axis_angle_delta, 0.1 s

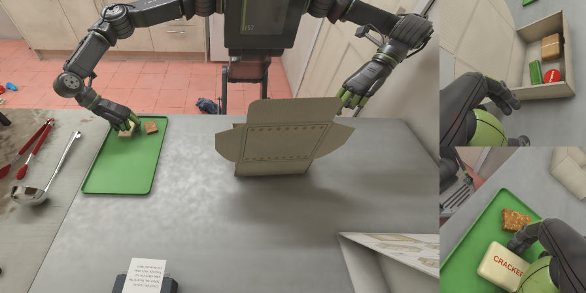R 403 -503 19, 0 -1 -100, -1 100 -1, 62, tips 15 8 125, 24 85 125, 6 85 125, -10 41 66, -21 39 59. L 454 215 174, 3 -1 -100, -57 82 -2, 36, tips 15 -21 125, 24 -72 125, 6 -72 125, -10 -40 66, -21 -39 59. Base. Camera 952 -154 588, -63 0 -77, -1 100 1

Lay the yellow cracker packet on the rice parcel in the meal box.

right position: 0.0 0.0 -0.1; gripper: 5.7; thumb: 0.0 0.4 0.0; index: 0.0 -0.4 0.0; middle: 0.0 -0.4 0.0; ring: 0.0 0.0 -0.1; little: 0.0 0.0 -0.1
left rotation: -0.97 -0.25 -0.05 0.1; gripper: 3.5; thumb: 0.0 0.0 0.0; index: 0.0 0.0 0.0; middle: 0.0 0.0 0.0; ring: 0.0 0.0 0.0; little: 0.0 0.0 0.0
base: 0.0 0.0 0.0
